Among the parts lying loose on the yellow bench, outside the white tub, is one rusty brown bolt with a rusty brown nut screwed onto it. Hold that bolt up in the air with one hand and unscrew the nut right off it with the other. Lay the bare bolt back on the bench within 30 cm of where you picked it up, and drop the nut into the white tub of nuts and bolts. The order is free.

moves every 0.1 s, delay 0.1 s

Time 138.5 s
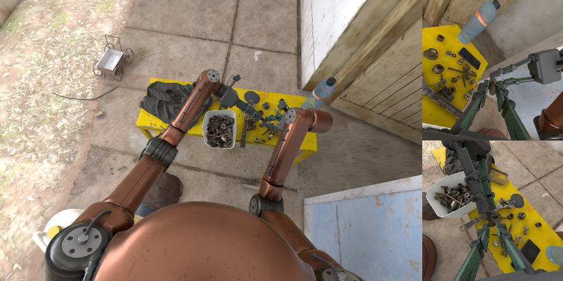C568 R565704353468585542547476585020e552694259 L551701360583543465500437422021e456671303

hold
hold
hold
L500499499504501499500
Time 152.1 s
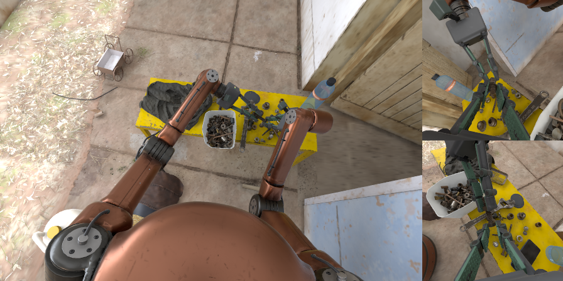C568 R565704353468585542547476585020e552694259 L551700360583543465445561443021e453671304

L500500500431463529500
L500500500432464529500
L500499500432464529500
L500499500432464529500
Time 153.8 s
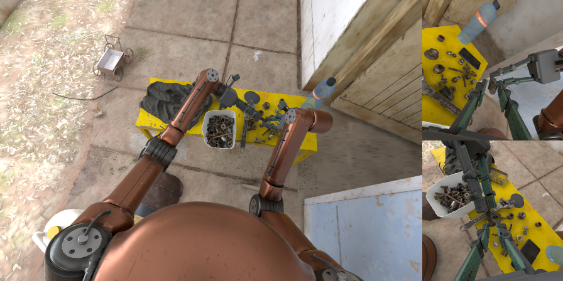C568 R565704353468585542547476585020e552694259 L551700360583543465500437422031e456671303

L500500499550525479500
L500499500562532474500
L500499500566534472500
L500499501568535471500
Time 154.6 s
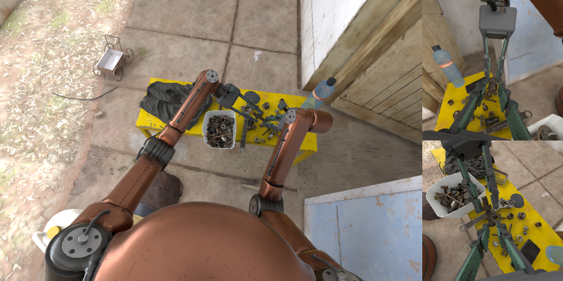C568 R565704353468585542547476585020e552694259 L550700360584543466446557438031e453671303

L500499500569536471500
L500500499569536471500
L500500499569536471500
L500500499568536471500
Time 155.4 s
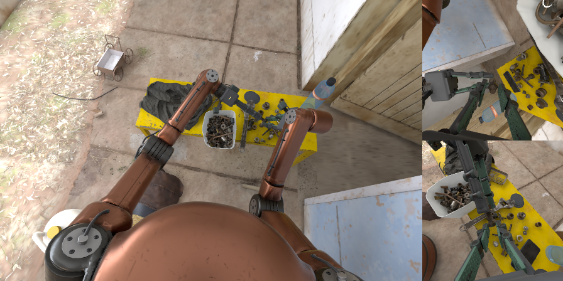C568 R565704353468585542547476585020e552694259 L551700360584543466502560580031e452671304

L500500500569536471500
L500500500569536471500
L500499499569536471500
L500499499569536471500
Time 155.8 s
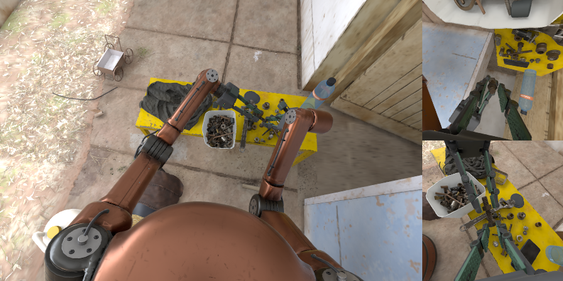C568 R565704353468585542547476585020e552694259 L550700360583543465544486589031e452670305

L500499499569536471500
L500499500569536471500
L500499500558530475500
L500499500539520483500
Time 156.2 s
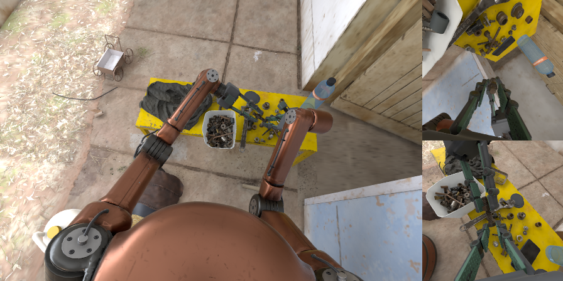C568 R565704353468585542547476585020e552694259 L550700360583544465554423534031e451670305

hold
hold
hold
hold
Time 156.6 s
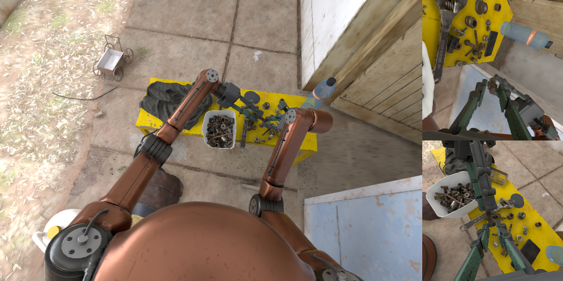C568 R565704353468585542547476585020e552694259 L551700360583543465548412506031e451670305

hold
L500500500500500500486
hold
hold
hold
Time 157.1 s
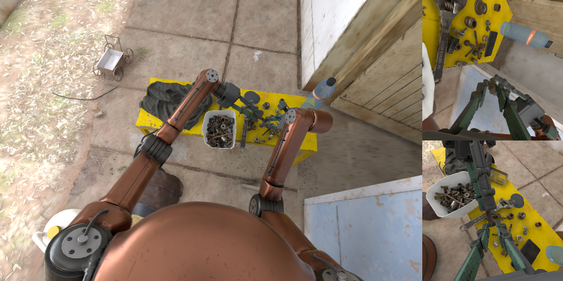C568 R565704353468585542547476585020e552694259 L551700360583543466548412506021e451670305

hold
hold
L500499499489494505500
L500499499470484513500e498499501
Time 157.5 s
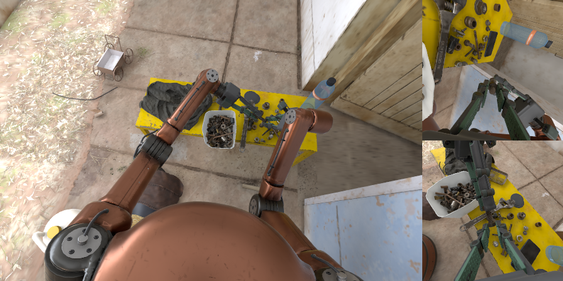C568 R565704353468585542547476585020e552694259 L551700360583543466548413507021e451670305

L500499499451474521500
L500499500439468526500
L500500500434465528500
L500500500432465529500
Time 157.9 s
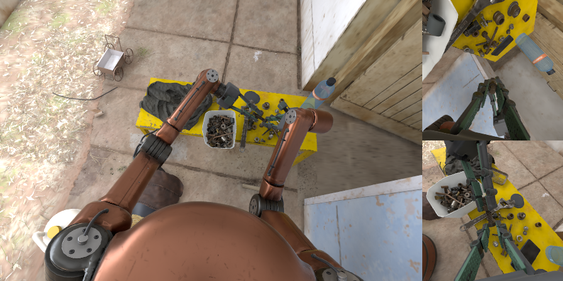C568 R565704353468585542547476585020e552694259 L551700360583543466555446564021e451670305

L500499500431464529500
L500499500431464529500
L500499500431464529500
L500499500432464529500
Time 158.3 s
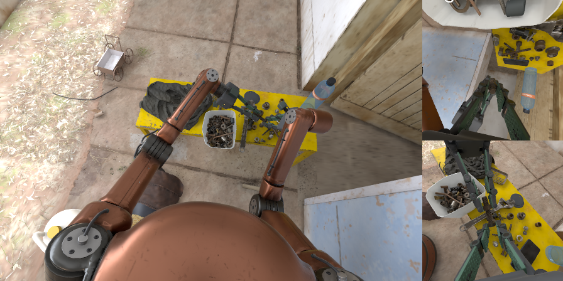C568 R565704353468585542547476585020e552694259 L550700360583543465529521594021e452670305

L500499500432464529500
L500499500432464529500
L500499500432463529500e498502499
L500499500431463529500
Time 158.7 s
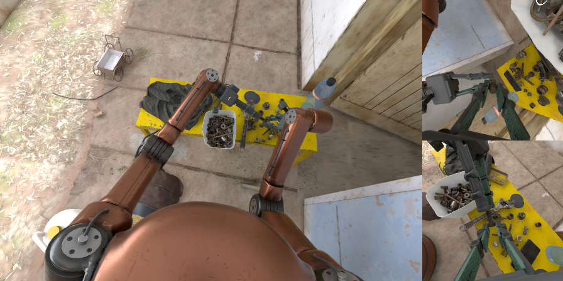C568 R565704353468585542547476585020e552694259 L550700360583543465482580557021e452670304

L500500500431463529500
L500500500431464529500
L500500500431464529500
L500500500432464529500
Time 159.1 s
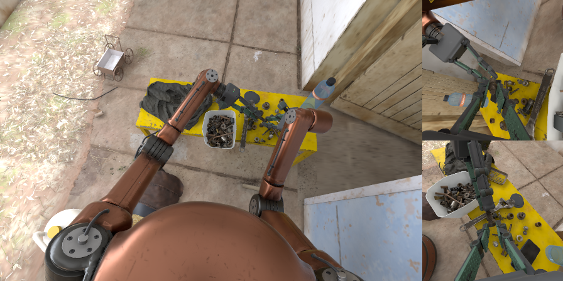C568 R565704353468585542547476585020e552694259 L550700361583543465449583479021e452671304

L500499500432464529500
L500499500432464529500
L500500500431464529500
L500500500431464529500
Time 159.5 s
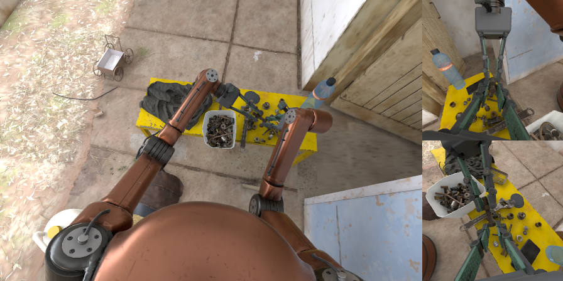C568 R565704353468585542547476585020e552694259 L550700361583543466452527417021e453671304

L500500500431464529500
L500500500431464530500
L500499500442469525500
L500500500462479517500
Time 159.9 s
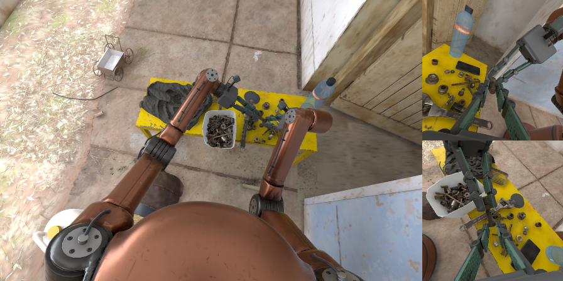C568 R565704353468585542547476585020e552694259 L550700361583543465488452413021e455671303

L500500500481489509500
hold
hold
hold
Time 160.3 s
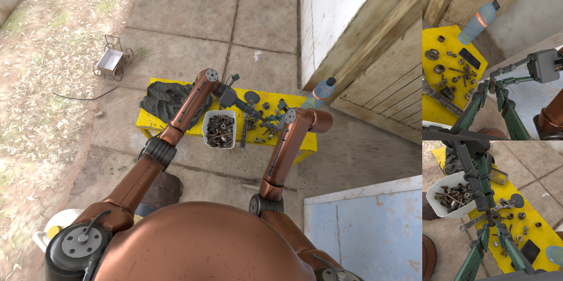C568 R565704353468585542547476585020e552694259 L550700361583543465500437422021e455671303

hold
L500500500501500500510
hold
hold
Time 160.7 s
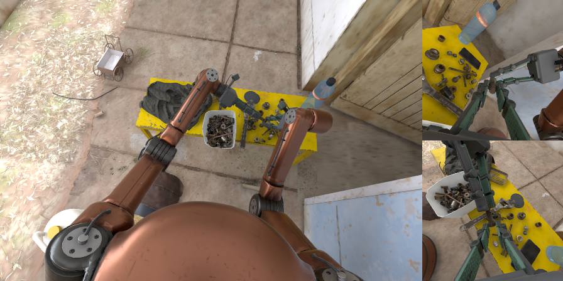C568 R565704353468585542547476585020e552694259 L550700361583543466500438422028e455671303

L500499499
L500499499511505496500
L500499499530515488500
L500499500549525479500
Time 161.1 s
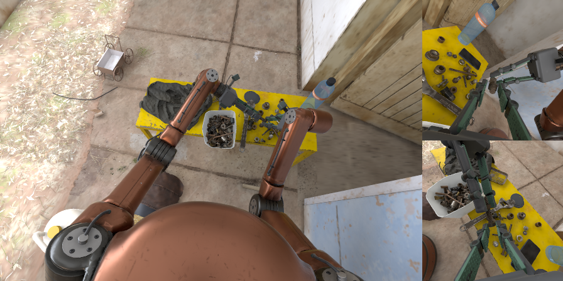C568 R565704353468585542547476585020e552694259 L550700361583544466495445417031e455672303

L500499500561532474500
L500499500566535472500
L500499500568536471500
L500500500569536471500
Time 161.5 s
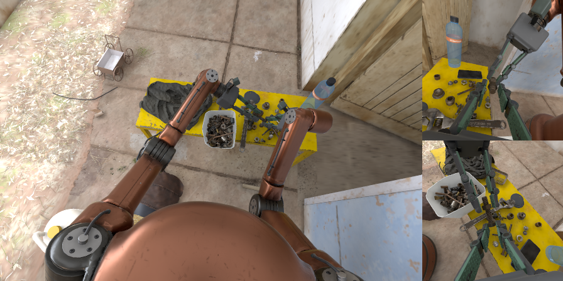C568 R565704353468585542547476585020e552694259 L550700361583544466457512410031e454671303

L500500500569536471500
L500500500569536471500
L499499499568536471500
L499499499568536471500
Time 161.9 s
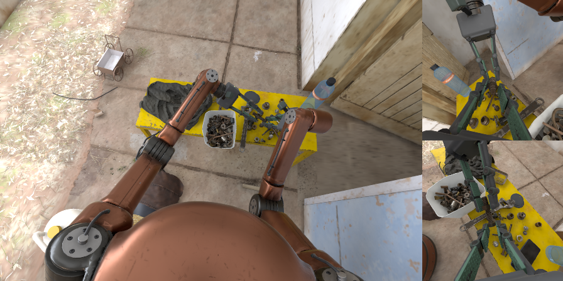C568 R565704353468585542547476585020e552694259 L550700361583543466446576465031e453671304

L499499500568536471500
L500499500569536471500
L500499500569536471500
L500500500569536471500
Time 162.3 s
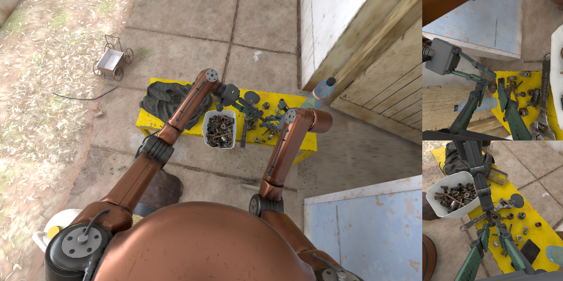C568 R565704353468585542547476585020e552694259 L550700361583543466473586544031e452670304

L500500500569536470500
L500500500569536470500
L500500500569536471500
L500499499569535471500
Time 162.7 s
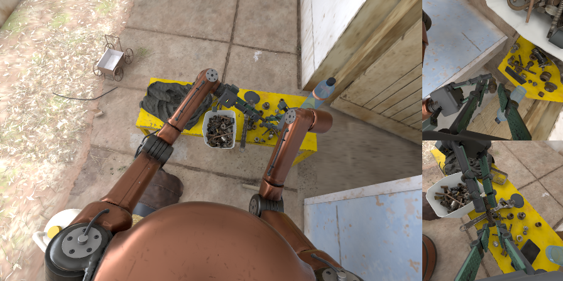C568 R565704353468585542547476585020e552694259 L550700361583543465520534592031e452670305

L500499499569535471500
L500499499569536471500
L500500500569536471500
L500500500569536471500
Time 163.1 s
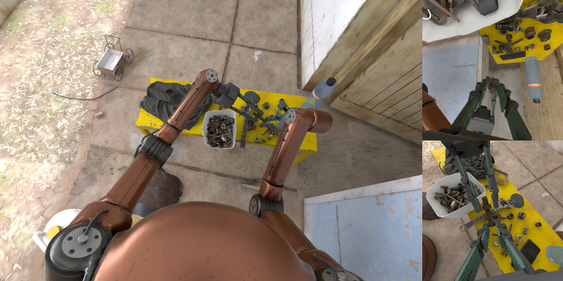C568 R565704353468585542547476585020e552694259 L550700361583543466552458574031e451670305

L500499500568536471500
L500499499558530475500
L500499500539520484500
hold
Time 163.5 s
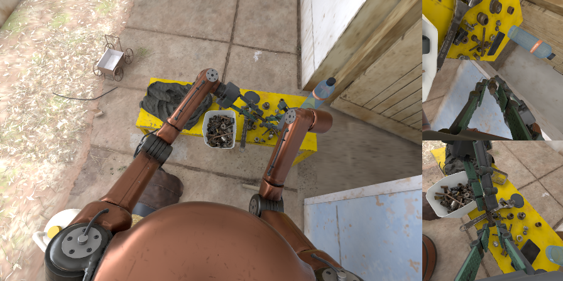C568 R565704353468585542547476585020e552694259 L550700361583543465550414513031e451670305

hold
hold
hold
hold
L500499499500500500486
